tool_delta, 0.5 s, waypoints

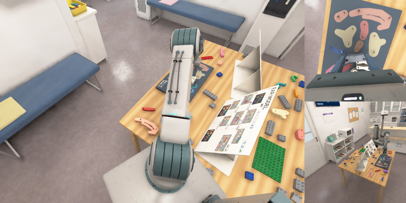R 257 720 783, 7 98 19, 95 -1 -31, 64. Base. Head -32 54. Camera 793, 0 81 58, 100 0 0

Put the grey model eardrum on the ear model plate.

R499500512500501500490 B500500500 E501500
